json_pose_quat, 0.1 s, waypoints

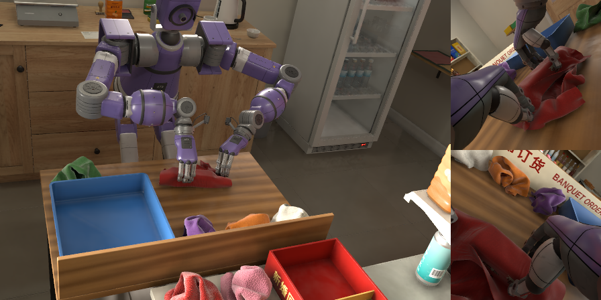R 526 -36 39, 0 0 -100, 99 -16 0, 46, tips 17 3 124, 21 66 125, 4 63 127, -13 60 122. L 504 95 29, 24 -29 -93, -61 70 -38, 0, tips 13 -41 125, 21 -51 126, 3 -48 126, -12 -47 121. Base. Camera 1686 -533 927, -75 40 -52, 38 91 16
{"right": {"position": [0.526, -0.036, 0.039], "rotation": [0.002, 0.760, 0.649, 0.000], "gripper": 0.046, "thumb": [0.017, 0.003, 0.124], "index": [0.021, 0.066, 0.125], "middle": [0.004, 0.063, 0.127], "ring": [-0.013, 0.060, 0.122]}, "left": {"position": [0.504, 0.095, 0.029], "rotation": [0.066, -0.343, 0.919, -0.181], "gripper": 0.000, "thumb": [0.013, -0.041, 0.125], "index": [0.021, -0.051, 0.126], "middle": [0.003, -0.048, 0.126], "ring": [-0.012, -0.047, 0.121]}, "base": [0.000, 0.000, 0.000]}

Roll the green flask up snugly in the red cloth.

{"right": {"position": [0.526, -0.036, 0.040], "rotation": [0.004, 0.757, 0.653, 0.002], "gripper": 0.031, "thumb": [0.018, 0.045, 0.117], "index": [0.020, 0.048, 0.119], "middle": [0.005, 0.048, 0.121], "ring": [-0.012, 0.058, 0.122]}, "left": {"position": [0.505, 0.095, 0.029], "rotation": [0.066, -0.343, 0.920, -0.176], "thumb": [0.017, -0.059, 0.119], "index": [0.020, -0.041, 0.122], "middle": [0.004, -0.043, 0.123]}, "base": [0.000, 0.000, 0.001]}
